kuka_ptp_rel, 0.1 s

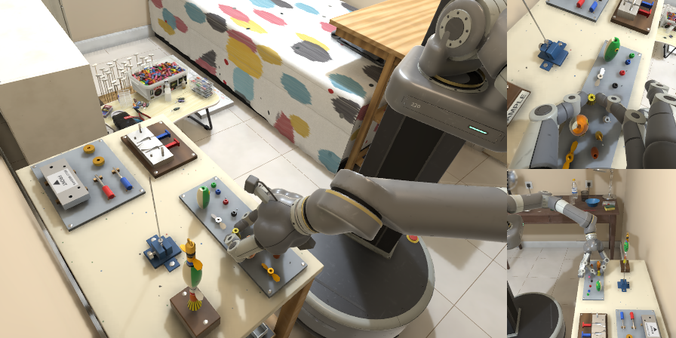R joints -56 100 -80 115 67 59 105, 545 -206 40, 5 -64 -77, -99 -11 3, 11, tips 0 -19 175, 30 100 174, 0 16 178, -30 100 174. Torso joints 760. Base. Camera 888 0 623, -62 -34 -71, -56 82 9

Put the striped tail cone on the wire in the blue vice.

GRIP(0.0)
